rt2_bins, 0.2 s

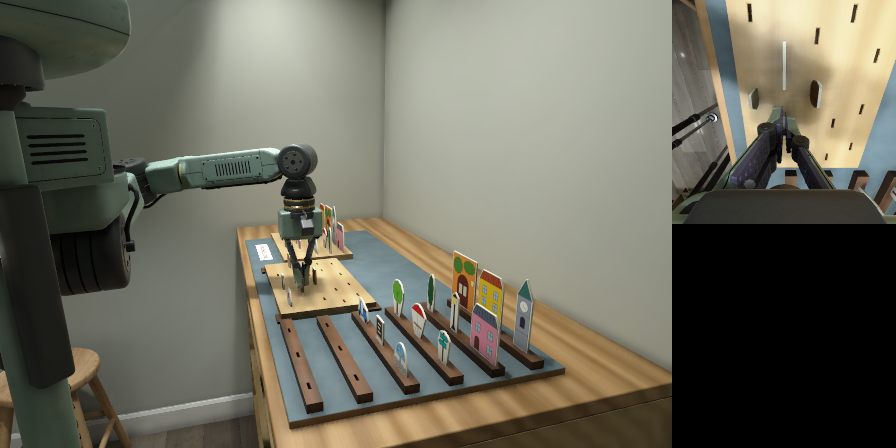R 627 -67 59, 0 0 -100, 71 -70 0, 2. Base. Camera -54 -545 369, 84 49 -23, 50 -87 -1

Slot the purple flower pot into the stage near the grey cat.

0 128 128 125 128 128 128 255 128 128 128
